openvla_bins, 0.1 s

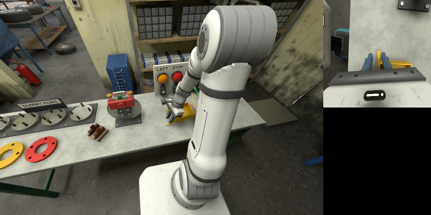R 47 72 719, -29 72 63, -40 -69 60, 27. Base. Head -10 49. Camera 654, 0 -66 -75

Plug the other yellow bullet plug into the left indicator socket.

128 130 132 128 128 128 62 128 128 128 128 128
